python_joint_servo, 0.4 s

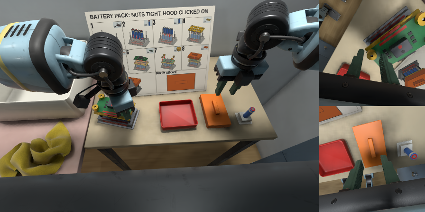R joints 122 50 -97 115 -89 86 64, 462 -226 931, 1 0 -100, 1 -100 1, 36. L joints 116 30 -96 115 -93 85 -162, 422 91 898, 1 0 -100, 92 39 1, 32. Torso joints 408. Base. Head -3 58. Camera 182 -3 1300, 53 -3 -84, -5 -100 0
right.servo_j([2.135, 0.874, -1.700, 2.000, -1.547, 1.496, 1.109])
right.gripper.move(0.036)
left.servo_j([2.024, 0.525, -1.668, 2.011, -1.628, 1.484, -2.824])
left.gripper.move(0.032)
torso.move(0.408)
base.move(0.000, 0.000, 0.000)
head.move(-0.051, 1.006)

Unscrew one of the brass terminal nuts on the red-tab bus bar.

left.servo_j([2.014, 0.523, -1.675, 2.006, -1.639, 1.477, -2.824])
left.gripper.move(0.008)
head.move(-0.050, 1.004)
